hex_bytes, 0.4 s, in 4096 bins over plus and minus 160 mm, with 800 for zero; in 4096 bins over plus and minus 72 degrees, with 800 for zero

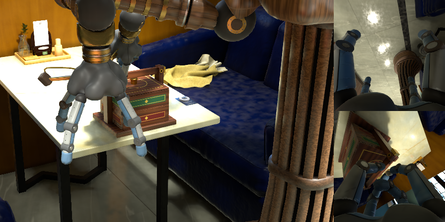R -168 642 1924, -23 76 61, -27 -65 71, 0, tips 0 -30 179, 15 0 175, 0 -26 113, -15 0 175. L -139 537 1107, 0 100 0, -86 0 51, 195, tips 0 110 179, 110 0 179, 0 -110 179, -110 0 179. Base. Camera 895, 1 39 92, 100 -2 0

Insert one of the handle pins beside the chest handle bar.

8F65BC7A574C8AE747FFF8008008008008008008008008008008008007FF8017FF800800800000800800800800800800800800800800800800800800800
